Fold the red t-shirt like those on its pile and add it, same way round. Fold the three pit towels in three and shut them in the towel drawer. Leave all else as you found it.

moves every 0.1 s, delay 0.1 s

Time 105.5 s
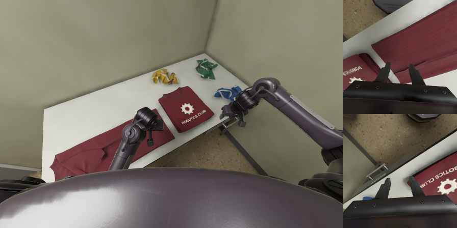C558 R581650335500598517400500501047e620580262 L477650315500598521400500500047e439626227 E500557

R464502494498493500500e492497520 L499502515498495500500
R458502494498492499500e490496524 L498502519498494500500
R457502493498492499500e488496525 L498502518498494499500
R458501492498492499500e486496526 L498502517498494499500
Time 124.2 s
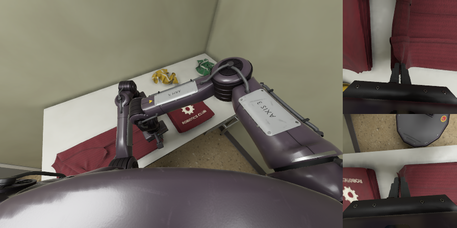C558 R486655306515598509416518450004e540554307 L456655353515598509415518450004e456621260 E500557

R502499504 L502499504 B495501500
R503499505 L502498505 B493502500
R503499506 L503498506 B492502500
R504499509 L504499509 B490503500
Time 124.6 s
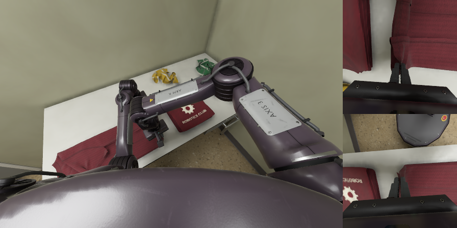C558 R486655308515598508415518450004e540554307 L456655355515598509415517450004e455620261 E500557

R504499511 L504499511 B489503500
R504499512 L504499512 B488504500
R504499513 L504499513 B486504500
R505500514 L504499513 B485504500
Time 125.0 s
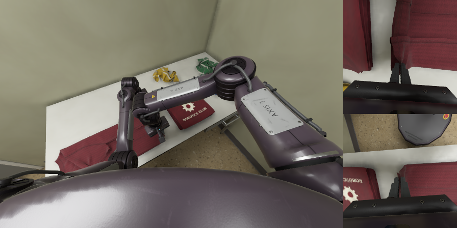C558 R487655313515598508415518450004e542554308 L458655360515598509415517450004e455618265 E500557

R505499513 L505498513 B485504500
R505499514 L505498514 B485504500
R505500515 L505499515 B485504500
R505500514 L505500514 B486504501
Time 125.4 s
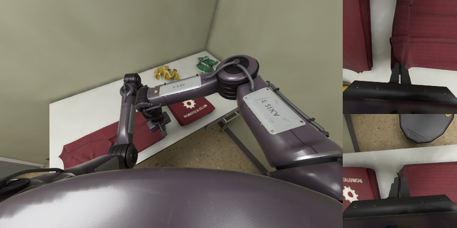C558 R489655321515598509415518450004e543553307 L459655367515598509415517450004e454614272 E500557

R505499513 L504499513 B486504500
R505499513 L504498512 B486504500
R505499512 L505498512 B487504500
R504499510 L504499510 B489503500
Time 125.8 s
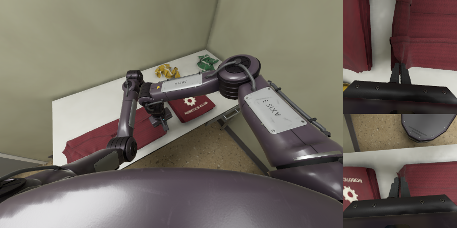C558 R491655326516598508415518450004e544553308 L461655373515598509415517450004e454611277 E500557

R503499509e497497500 L503499509 B491503500
R503500507 L503499508 B492502500
R502500505 L502499505 B493502500
R502499503 L502499503 B495501500
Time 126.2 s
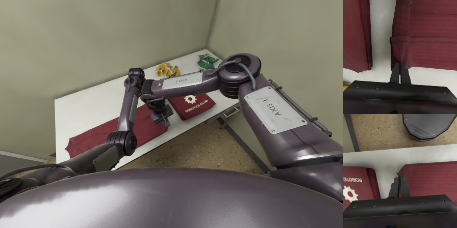C558 R492655331516598509416518449004e544552308 L462655377515598509415517450004e454608281 E500557

R502498501 B497501500
hold
hold
hold
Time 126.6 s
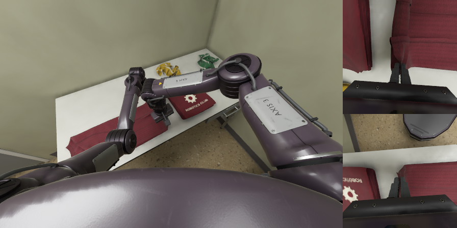C558 R493655332515598509415518450004e544552308 L462655379515598509415517450004e454607283 E500557

hold
hold
R501497498 L501497498
R501492499e499494500 L501492498e499490503
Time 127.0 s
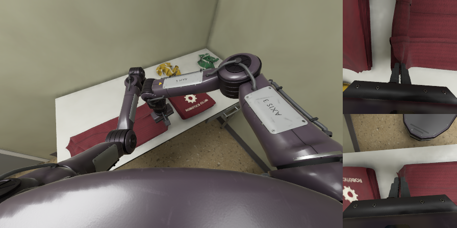C558 R493655332515598509415518450004e544552308 L462655378515598509415518450004e454607282 E500557

R501485499e498486500 L501484499e499481504
R501478499e499480500 L500477499e499476504
R501473498e500478500 L500473498e500476504
R501474499e500479500 L501474498e500476504
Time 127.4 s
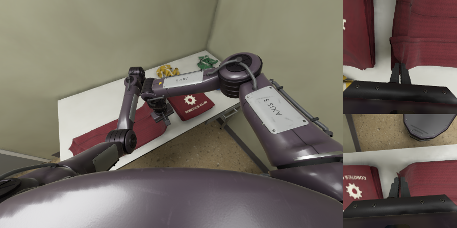C558 R493654332515598509416518450004e545551308 L462654378515598509415518450004e454607282 E500557

R501478499e498480500 L501477499e500476504
R501480499e498481500 L501479499e499476504
R500479499e498481500 L501479499e499476504
R500479499e498481500 L500479499e499476503
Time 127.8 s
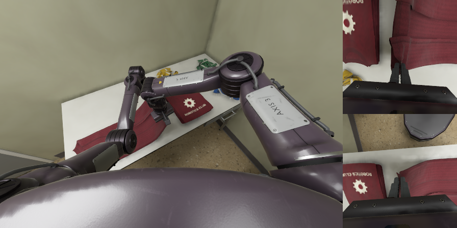C558 R493654332515598509415518450004e545553308 L463654378515598509415517450004e454608282 E500557

R501482498e498482500 L500481498e499477503
R501489498e498488500 L501488498e499481503
hold
hold
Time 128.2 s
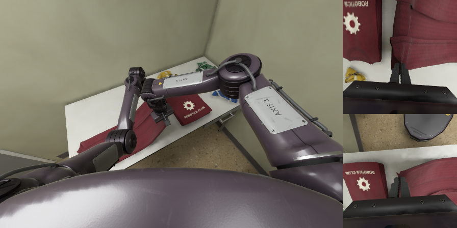C558 R492655332515598509416518450004e544553308 L462655378515598509415518450004e454608282 E500557

hold
hold
hold
hold
hold
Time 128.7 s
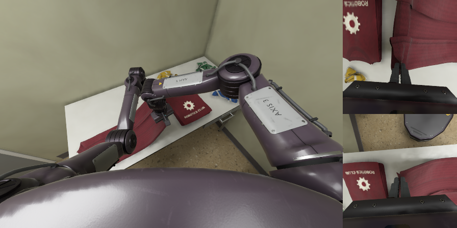C558 R492655332515598509415518450004e544552308 L462655378515598509415518450004e454608282 E500557

hold
B498503500
B494510500
R500499498 B489518500
B485525500
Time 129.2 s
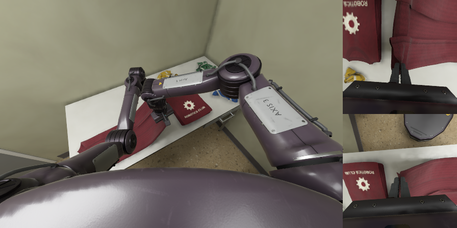C558 R492655331515599508415517450004e542552306 L462655378514599509415517450004e451608280 E500557

B481532500
B477539500
B474545500
B471550500
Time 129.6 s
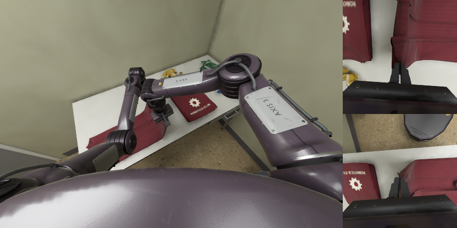C558 R492655331515598509416518449004e541552306 L462655378515598509415517450004e450608280 E500557

B469553500
B467556500
B466558500
B465559500
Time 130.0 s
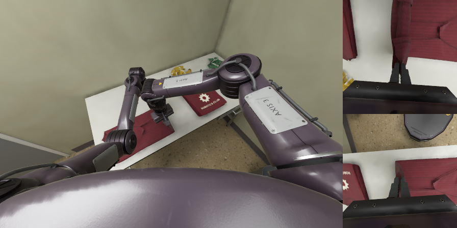C558 R492655331515598509415518450004e544552308 L462655378515598509415517450004e453608282 E500557

B466558500
B467557500
B468554500
B470551500
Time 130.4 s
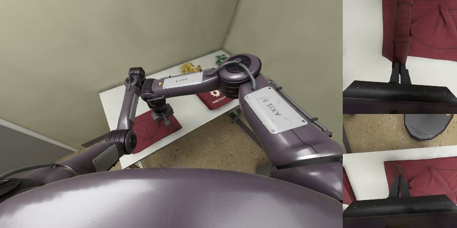C558 R493655332516598509416518450004e542553306 L463655378515598509415518450004e451607281 E500557

B473546500
B476541500
B479534500
B484528500
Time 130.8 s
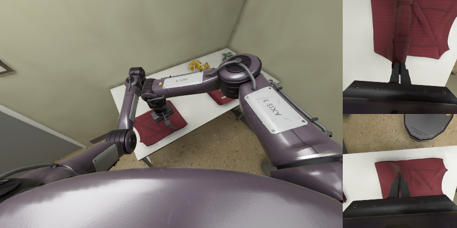C558 R493655332516598509416518450004e544552307 L463655379515598509415518450004e453607282 E500557

B488520500
B493512500
B497505500
hold
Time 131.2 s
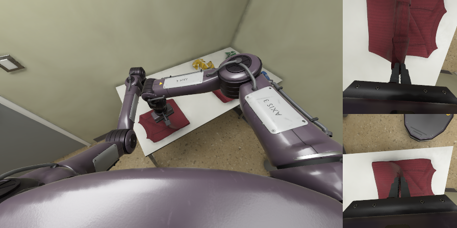C558 R493655332516598509416518450004e546553309 L463655379515598509415518450004e455607283 E500557

hold
hold
hold
hold
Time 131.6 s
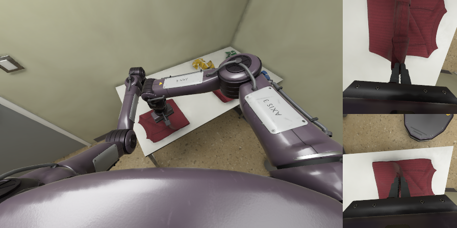C558 R492655332515598508415517450004e544552308 L462655378515598509415517450004e453607282 E500557

hold
hold
hold
hold
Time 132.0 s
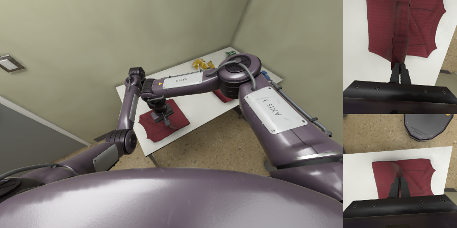C558 R492655332516598509416518450004e544552308 L463655378515598509415518450004e454608282 E500557

hold
L500499498
R500503498e499506500 L500504498e499502503
R501511499e499513500 L501511498e499509504
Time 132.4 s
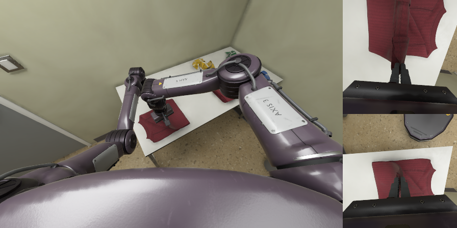C558 R492655332515598509416518450004e544552308 L462655378515598509415518450004e454608282 E500557

R501519499e498520500 L501519498e499515504
R501524499e498524499 L501524499e499517503
R501523499e498523500 L501522499e500517503
R501520499e499521500 L501519499e500517504
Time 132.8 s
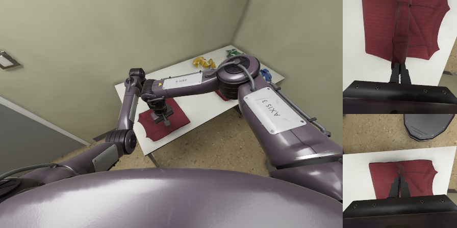C558 R493657332516598508416518449004e544555308 L462657378515598509415517450004e454609282 E500557

R501518499e499521500 L501518498e499518504
R501519498e499522500 L500518498e499518503
R500516499e499520500 L500516499e500517504
R500509499e500514500 L501509499e500513504
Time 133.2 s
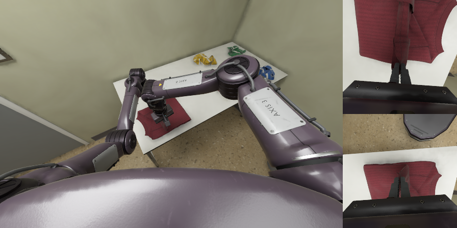C558 R492657332516598509416518449004e544554308 L462657378515598509415518450004e454609282 E500557

R501502499e499504500
Re499502500
L501499498
hold
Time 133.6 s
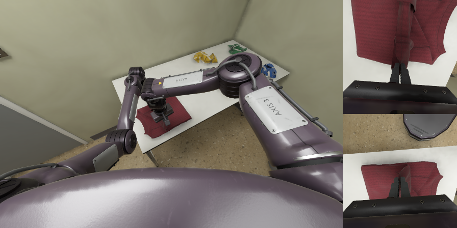C558 R492655332515598509415518450004e544552308 L462655378515598509415518450004e454607282 E500557

hold
hold
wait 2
B495507500
B488520500
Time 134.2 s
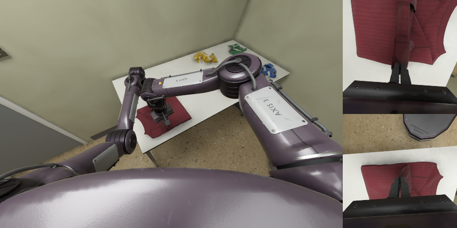C558 R492655332515598509415518450004e543552307 L462655378515598509415517450004e453607281 E500557

B481531500
B479535500
B482530500
B489517500
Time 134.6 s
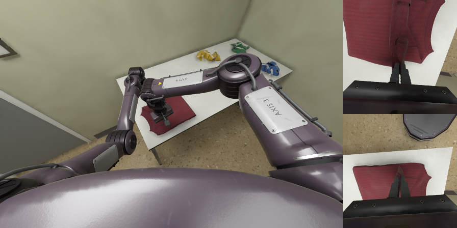C558 R492654331516598509416518449004e543552308 L462655378515598510415518450004e453608281 E500557

hold
hold
hold
hold
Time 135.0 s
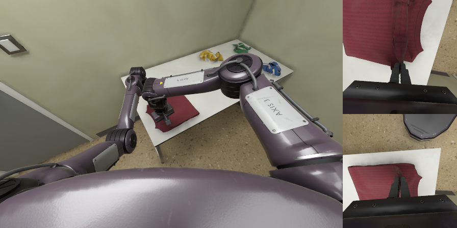C558 R493655332515599508415517450004e545552308 L463655379514599509415517450004e453607282 E500557

hold
hold
hold
hold
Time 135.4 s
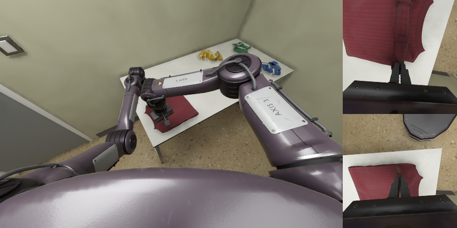C558 R493655332516598509416518449004e545552308 L463655378515598509415518450004e454608282 E500557

hold
hold
R500499498
hold
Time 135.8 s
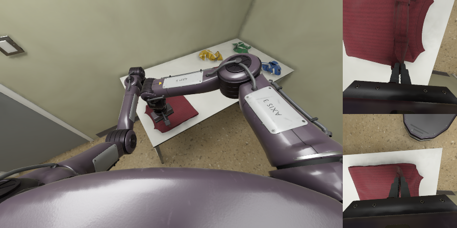C558 R492655332515598508415518450004e544552308 L462655378515598509415517450004e453607282 E500557

L500499498
hold
hold
R499507498500500501500 L500507498501500499500
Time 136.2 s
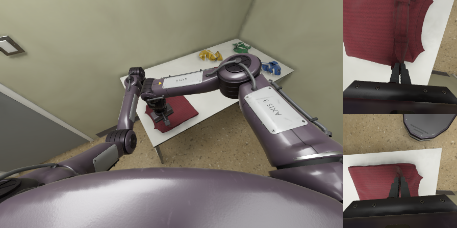C558 R492655332515598509416518450004e544552308 L462655378515598509415518450004e454608282 E500557

R497515496501500502500 L498514496503499498500
R496518496501500503500 L498518495503499498500
R495518496501499503500 L498517496503500498500
R496518496501499503500 L498518496503500498500
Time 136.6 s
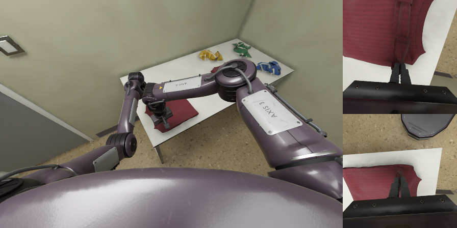C558 R491661331513599509415516449004e544556308 L462661377517598513416521450004e454610279 E500557

R496518496 L498517497
R496518497 L497517496
R495517496 L496517496501500500500
R495517496 L496518496
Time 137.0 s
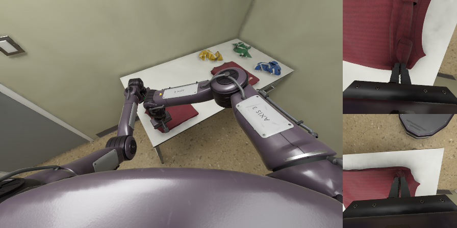C558 R488670330511599510415514449004e542562307 L460670376519597515417524450004e453611277 E500557

R496516496e496518495 L496516497
R498509497 L498509497
R501503498
hold
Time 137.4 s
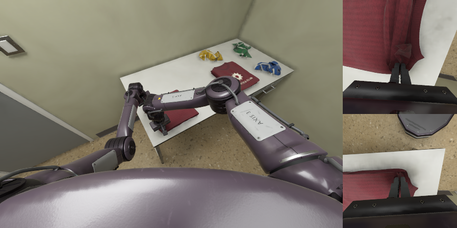C558 R487675329511599510415514449004e540567305 L459675375519597515417524451004e452612276 E500557

hold
R501500499500500501512 L501500499500500500513
hold
R501500498 L500498499
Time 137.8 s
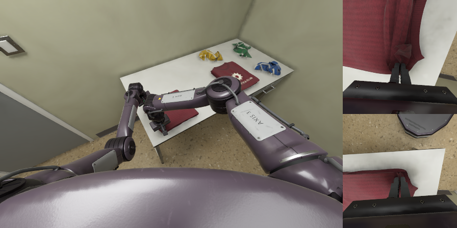C558 R487675329510599510415514449004e541568306 L459676376519597515417524451004e452612277 E500557

L500498499
hold
hold
R501499499500500500517 L501498499500499500516
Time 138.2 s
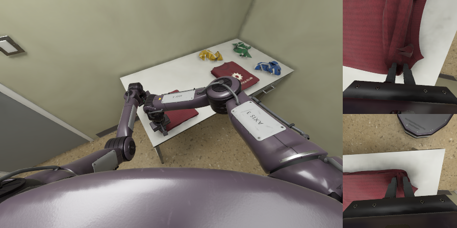C558 R487675328510599510415514449016e541568306 L459675376519597515417524450017e452612276 E500557

R500498498 L500498498
R499498498 L499498497
R496498497498501504500 L496499496
R494499495496501508500 L493499495
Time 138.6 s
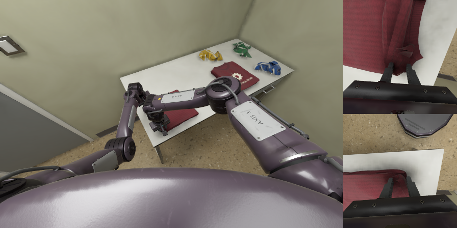C558 R486675328508599509415511449033e542568306 L458675375519597515417524450033e452613276 E500557

R491500493497500506500 L490499493
R488500491 L488499491
R486500489 L486500489
R486499490 L485499490
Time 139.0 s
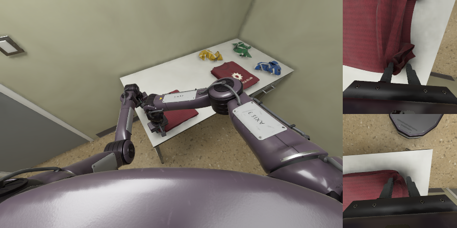C558 R481675325502600506414505449033e542569306 L453675372519597515417524450033e451614273 E500557

R488496492 L488495492
R491492493 L492491493
R496483496 L496483496
R501474499 L501475499
